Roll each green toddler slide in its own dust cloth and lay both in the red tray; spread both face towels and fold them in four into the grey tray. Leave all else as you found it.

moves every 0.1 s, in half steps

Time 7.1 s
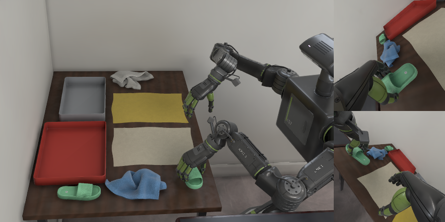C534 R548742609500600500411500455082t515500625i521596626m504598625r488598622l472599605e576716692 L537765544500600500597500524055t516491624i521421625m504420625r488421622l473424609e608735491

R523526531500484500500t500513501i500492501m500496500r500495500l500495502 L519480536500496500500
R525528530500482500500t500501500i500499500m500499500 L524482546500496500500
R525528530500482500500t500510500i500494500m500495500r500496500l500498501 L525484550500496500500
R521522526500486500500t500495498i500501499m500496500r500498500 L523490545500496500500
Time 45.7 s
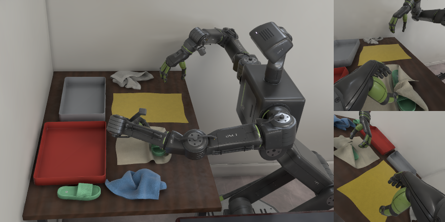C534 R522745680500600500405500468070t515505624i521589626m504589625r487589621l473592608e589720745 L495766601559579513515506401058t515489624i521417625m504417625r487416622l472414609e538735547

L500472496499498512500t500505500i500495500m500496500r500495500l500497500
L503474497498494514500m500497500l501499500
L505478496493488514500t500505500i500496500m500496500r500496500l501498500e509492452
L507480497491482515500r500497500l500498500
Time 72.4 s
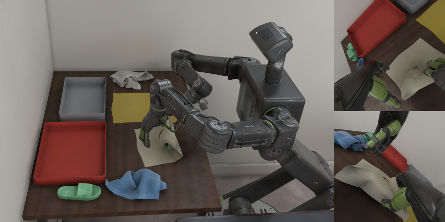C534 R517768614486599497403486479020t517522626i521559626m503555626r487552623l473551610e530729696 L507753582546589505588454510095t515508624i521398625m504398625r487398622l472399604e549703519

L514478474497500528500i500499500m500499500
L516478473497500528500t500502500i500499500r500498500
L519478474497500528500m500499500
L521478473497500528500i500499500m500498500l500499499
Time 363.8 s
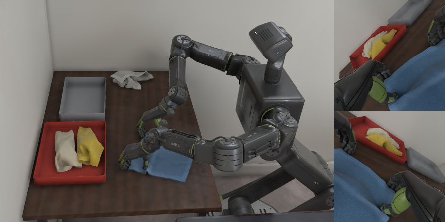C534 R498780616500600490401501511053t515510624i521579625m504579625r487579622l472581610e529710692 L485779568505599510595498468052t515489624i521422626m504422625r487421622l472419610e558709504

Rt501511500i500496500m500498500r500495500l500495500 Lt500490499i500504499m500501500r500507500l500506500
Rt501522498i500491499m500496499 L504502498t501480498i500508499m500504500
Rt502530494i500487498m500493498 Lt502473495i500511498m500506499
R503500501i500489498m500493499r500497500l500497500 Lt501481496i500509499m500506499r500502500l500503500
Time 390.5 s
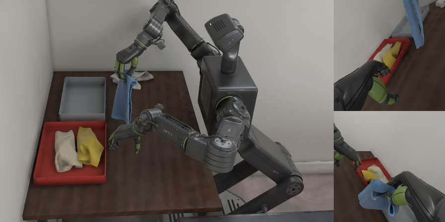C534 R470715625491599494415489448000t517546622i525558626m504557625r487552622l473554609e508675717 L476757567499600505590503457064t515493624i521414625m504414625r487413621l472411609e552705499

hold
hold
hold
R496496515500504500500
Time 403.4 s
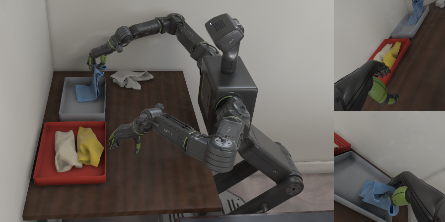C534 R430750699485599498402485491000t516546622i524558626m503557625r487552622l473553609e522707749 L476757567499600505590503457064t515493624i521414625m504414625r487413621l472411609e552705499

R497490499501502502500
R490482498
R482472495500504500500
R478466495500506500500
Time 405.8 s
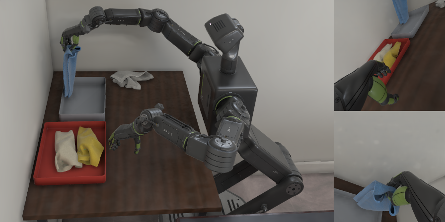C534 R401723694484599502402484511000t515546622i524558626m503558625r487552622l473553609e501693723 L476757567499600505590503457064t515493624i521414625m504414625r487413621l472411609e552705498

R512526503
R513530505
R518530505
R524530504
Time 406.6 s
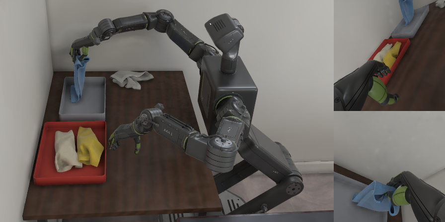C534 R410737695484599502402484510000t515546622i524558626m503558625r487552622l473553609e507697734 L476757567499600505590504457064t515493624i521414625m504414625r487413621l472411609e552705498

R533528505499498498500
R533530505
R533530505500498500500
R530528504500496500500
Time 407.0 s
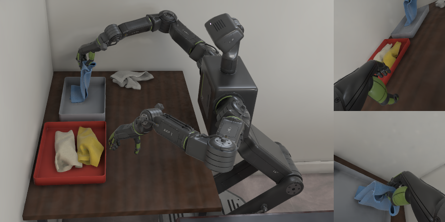C534 R417744696484599501402484509000t515546622i524558626m503558625r487552622l473553609e512700739 L476757567499600505590503457064t515493624i521414625m504414625r487413621l472411609e552705498

R530528504
R530528504500498500500
R526524504500498500500
R520514504
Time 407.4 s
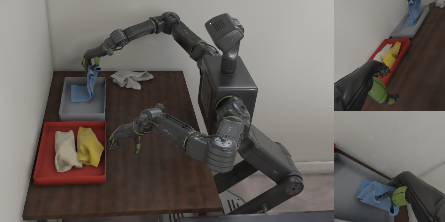C534 R424751697484599501401484506000t515546622i524558626m503557625r487552622l473553609e515703743 L476757567499600505590503457064t515493624i521414625m504414625r487413621l472411609e552705498

R512506501
hold
hold
hold
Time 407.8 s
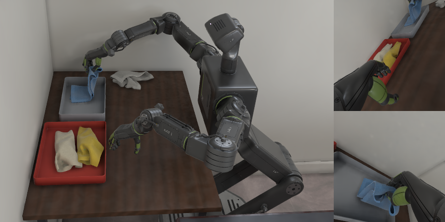C534 R425752697485599501401485506000t515546622i524558626m503557625r487552622l473553609e516704744 L476757567499600505590503457064t515493624i521414625m504414625r487413621l472411609e552705498

hold
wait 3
R500504500499498498500
R496514500
R491524500500496496500
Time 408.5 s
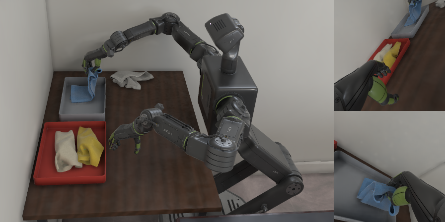C534 R424754697486599500401486505000t515546622i524558626m503557625r487552622l473553609e516704744 L476757567499600505590504457064t515493624i521414625m504414625r487413621l472411609e552705498

R488530497501494493500
R483530497500494491500
R479526497499494489500
R476524496499494489500
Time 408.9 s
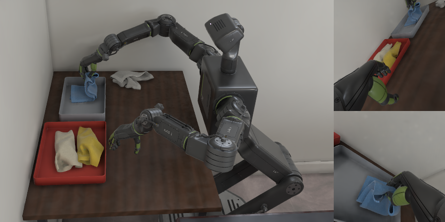C534 R420760697493600500400493501000t515546622i524558626m503557625r487552622l473553609e511705741 L476757567499600505590503457064t515493624i521414625m504414625r487413621l472411609e552705498

R473522495500492491500
R471522494500494491500
R472522495499494489500
R472522495499494489500
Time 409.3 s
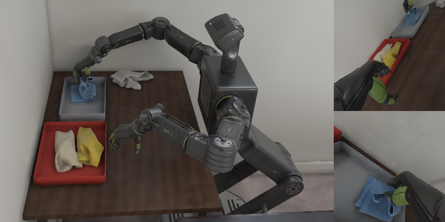C534 R414766696501600500400501496000t516546622i524558626m503557625r487552622l473553609e504707734 L476757567499600505590503457064t515493624i521414625m504414625r487413621l472411609e552705498

R472520495501494488500
R476516496502496490500
R483510497501498493500
hold
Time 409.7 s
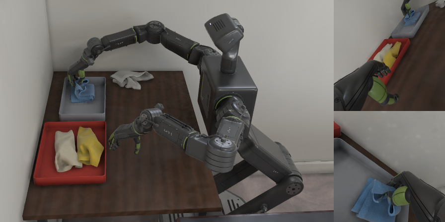C534 R408770695509600501401509493000t516546622i524558626m503557625r487552622l473553609e498709728 L476757567499600505590503457064t515493624i521414625m504414625r487413621l472411609e552705498

hold
R503498501
hold
hold
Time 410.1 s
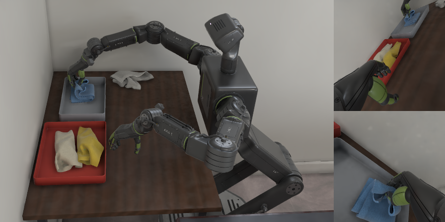C534 R409770695508600501401509493000t516546622i524558626m503557625r487552622l473553609e498710727 L476757567499600505590504457064t515493624i521414625m504414625r487413621l472411609e552705498

hold
R507488501499500503500e507490506
R513480500e514484511
R521472502498500505500
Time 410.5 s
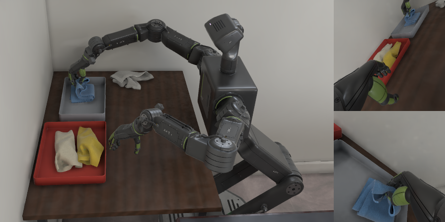C534 R410768695507600500400507493000t516546622i524558626m503557625r487552622l473553609e499708729 L476757567499600505590503457064t515493624i521414625m504414625r487413621l472411609e552705498

R526468504500500509500
R528468505500500509500
R530470504500500509500
R535472504500500509500
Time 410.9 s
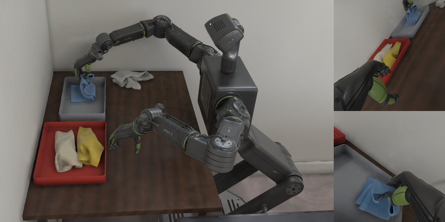C534 R416761696499600500400499493000t516546622i524558626m503557625r487552622l473553609e506705735 L476757567499600505590504457064t515493624i521414625m504414625r487413621l472411609e552705498

R537474505500500509500
R539476504498502510500
R539480504498502510500
R539486504500502509500
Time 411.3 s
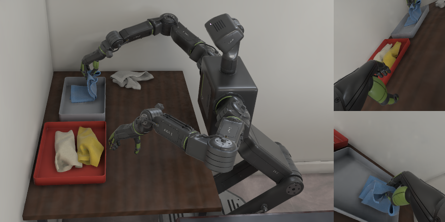C534 R424757697492600499401492494000t516546622i524558626m503557625r487552622l473553609e514705742 L476757567499600505590503457064t515493624i521414625m504414625r487413621l472411609e552705498

R537492503500502509500
R532500503499500507500
R530510504
R523514503501500502500
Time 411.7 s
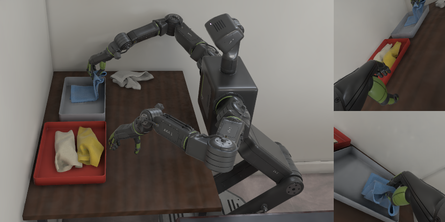C534 R430758697488599499401488494000t516546622i524558626m503557625r487552622l473553609e520707747 L476757567499600505590503457064t515493624i521414625m504414625r487413621l472411609e552705499

R512514501
R493514499500498496500
R473514495499496489500e469486477
R462514493500496487500
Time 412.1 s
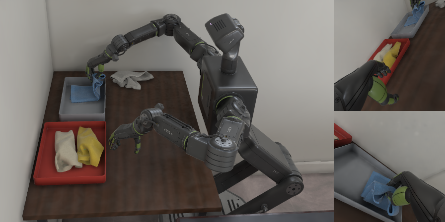C534 R427762697493600499401493493000t516546622i524558626m503557625r487552622l473553609e518707746 L476757567499600505590504457064t515493624i521414625m504414625r487413621l472411609e552705499

R459514492501496488500
R462516493502496486500
R466516494502496486500
R468520493500496487500
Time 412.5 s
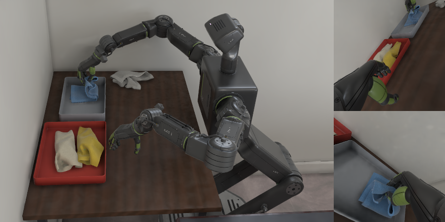C534 R419766695503600500401503490000t516546622i524558626m503557625r487552622l473553609e508706738 L476757567499600505590503457064t515493624i521414625m504414625r487413621l472411609e552705498

R472522495501498488500
R477520497502500490500
R486514498501500493500
hold
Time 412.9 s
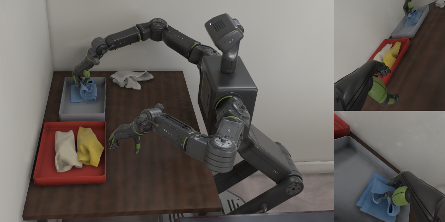C534 R415770695511599501401511489000t516546622i524558626m503557625r487552622l473553609e502708731 L476757567499600505590503457064t515493624i521414625m504414625r487413621l472411609e552705498

R500498500
hold
hold
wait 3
R501498502
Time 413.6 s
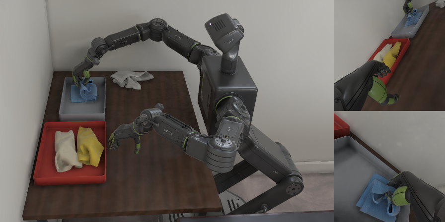C534 R415770695510599501401510489000t516546622i524558626m503557625r487552622l473553609e501708731 L476757567499600505590504457064t515493624i521414625m504414625r487413621l472411609e552705498

hold
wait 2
Rt504525487i496482492m501490496
Rt502514493i496487495m501493497r500502500l500502500
Rt500496501i498498499m501500500r500507500l499507500
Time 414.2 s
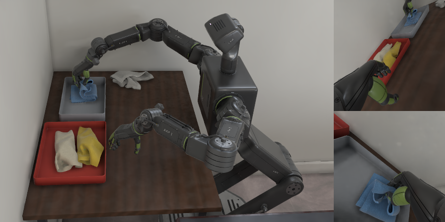C534 R414770695510599501401510489000t515546622i522558626m503557625r487552622l473554609e501708731 L476757567499600505590503457064t515493624i521414625m504414625r487413621l472411609e552705498

Rt500487503i499502500m501503500r500508499l499508500
Rt501486503m501503500r500507500l500506500
R503496501t501488502i500502500l501504500
Rt500496500
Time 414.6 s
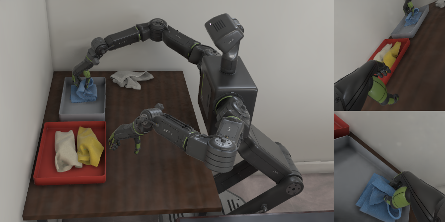C534 R414770695510599501401510489013t515533625i521560626m504560625r487561622l472562609e501708731 L476757567499600505590503457064t515493624i521414625m504414625r487413621l472411609e552705498

Rt500501500l500501500
Rt500498500i500504500m500504500r500504500l500504500
R502496499
R502494499t500493500i500507500m500507500r500507500l500507500
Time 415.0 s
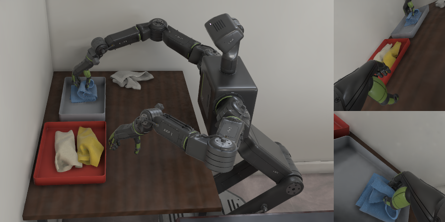C534 R414770695510599501401510489016t515531625i521562625m504563625r487563622l473565609e501708731 L476757567499600505590503457064t515493624i521414625m504414625r487413621l472411609e552705498

R502494499
R502492499t500493500i500507500m500507500r500507500l500507500
R503490501501500502500
R503486501499500503500t500493500i500507500m500507500r500507500l500507500
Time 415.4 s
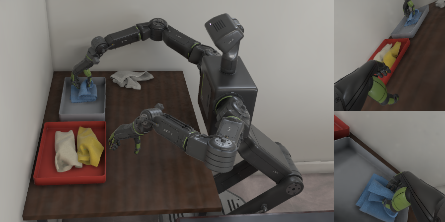C534 R414769695510600501401510489033t515523625i521571626m504571625r487572622l473573610e502707731 L476757567499600505590503457064t515493624i521414625m504414625r487413621l472411609e552705498

R504480500500500504500
R504472500500500504500t500493500i500507500m500507500r500507500l500507500
R505468502500500504500t500494500i500505500l500505500
R507466501500500504500t500493500i500506500m500506500r500506500l500506500
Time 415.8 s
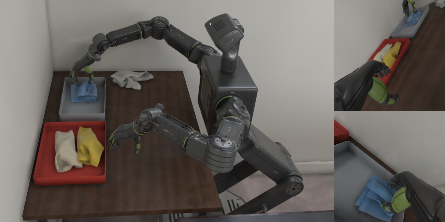C534 R415764695507600501401507489048t515516625i521578626m504579625r487579622l472581610e503705733 L476757567499600505590503457064t515493624i521414625m504414625r487413621l472411609e552705498

R509464500498500505500
R512458501498500505500t500496500i500504500m500504500r500504500l500504500
R516454501499500507500
R521450502499500507500t500497500i500503500m500503500r500503500l500503500e522478514
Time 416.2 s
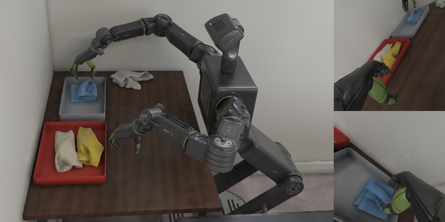C534 R417755695502600500401502489058t515510625i521583626m504584625r487584622l472587610e507703736 L476757567499600505590503457064t515493624i521414625m504414625r487413621l472411609e552705498

R523444503499500507500
R523444503499500507500t500498500i500502500m500502500r500502500
R521454503500500504500
R516468501502500504500
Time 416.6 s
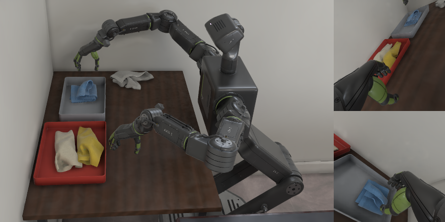C534 R421745696497600499401497489063t515508625i521586626m504586625r487586622l472589609e512699739 L476757567499600505590504457064t515493624i521414625m504414625r487413621l472411609e552705498

R509484500501500502500l500501500
hold
R500498500
hold
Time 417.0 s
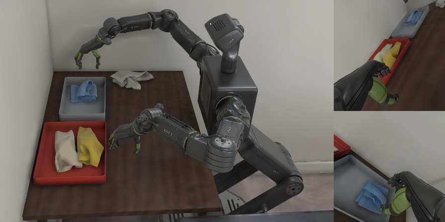C534 R422743696497600500401497489063t515508625i521586626m504586625r487586622l472588609e513699740 L476757567499600505590503457064t515493624i521414625m504414625r487413621l472411609e552705499

Rt502501500i500502500l500502499
Rt526514500i501511499m500508501r500503500
Rt550538489i503535490m500524501r499512499l498505498
Rt552561471i504546480m500546492r498534494l494517493
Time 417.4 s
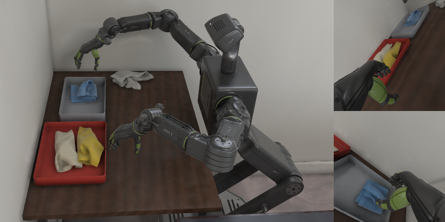C534 R422743696497600499401497489062t543522624i522601624m504596627r487591622l473588610e513699740 L476757567499600505590503457064t515493624i521414625m504414625r487413621l472411609e552705499

Rt524572457i504539477m500551481r496549480l489530482
Rt491562458i503522482m501535481r496540478l490530478
Rt481536475r498521484
Rt488513492i501505495m500509492r499509492l497508491
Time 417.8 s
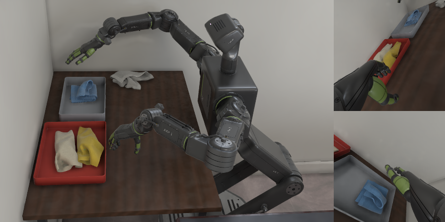C534 R422743696497600499401497489032t566596578i526640601m504646609r483639603l462618592e513699740 L476757567499600505590503457064t515493624i521414625m504414625r487413621l472411609e552705499

Rt494504499m500506494
R506498499499500498500t497501501m500504496l499502497
R516502501500502496500t497501500
R528506503502504490500i500501499
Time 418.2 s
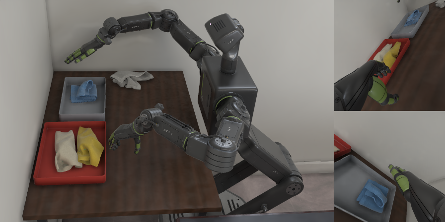C534 R423743696498600499401498489030t556603575i527644597m504653602r482645597l461620589e513699740 L476757567499600505590503457064t515493624i521414625m504414625r487413621l472411609e552705498

R538510502501504484500
R547514502500504480500i500499500
R550516503501506478500
R550516503501506478500
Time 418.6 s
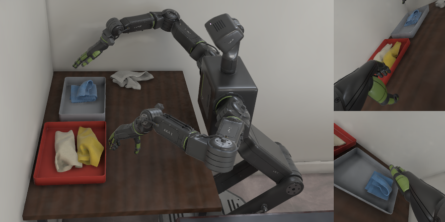C534 R433746696512599500401512493030t555604575i527643597m504653602r482645598l461620588e515699741 L476757567499600505590503457064t515493624i521414625m504414625r487413621l472411609e552705498

R549514502501506478500
R549514502501506478500i500501500
R547514502501506478500e505494502
R550516503501506478500
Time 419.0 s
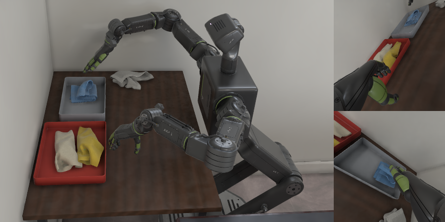C534 R444750697528596499404528498030t555604575i527644596m504653602r482645598l461620588e516699742 L476757567499600505590503457064t515493624i521414625m504414625r487413621l472411609e552705499

R550516503502506479500
R546516503502506479500
R536510501501504484500
R524506500501502488500
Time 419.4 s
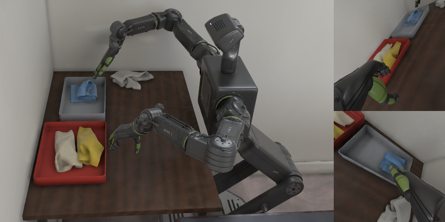C534 R454753697542591499409542502030t555604575i527644597m504653602r482645598l461620588e518699744 L476757567499600505590503457064t515493624i521414625m504414625r487413621l472411609e552705499

R513502500
R504498500
hold
hold
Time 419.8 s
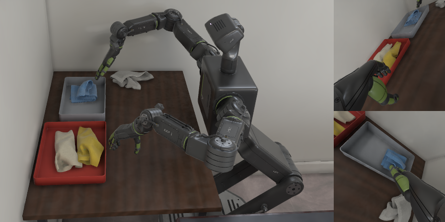C534 R455754698544590499410544502030t555604575i527644597m504653602r482645598l461620588e518700744 L476757567499600505590503457064t515493624i521414625m504414625r487413621l472411609e552705499

R502508499
R501518502
R502528504
R502532504
